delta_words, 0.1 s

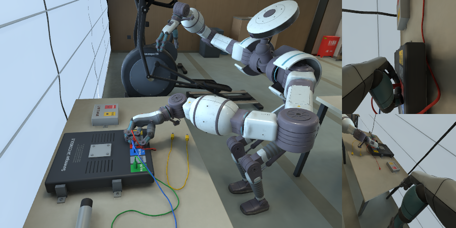R 2 345 1528, 0 100 0, -73 0 -68, 119, tips 21 -14 152, 30 130 154, 6 130 154. L -130 565 763, -36 55 -75, 93 13 -35, 2, tips 23 -41 133, 27 -71 136, 9 -56 78. Base. Camera 635, 2 48 88, 100 -5 0

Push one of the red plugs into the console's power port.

R right 0t500500500i500500500m500500500 L down 2 tipaway 0 open 5t500505500i499493500m500500502 B500500500
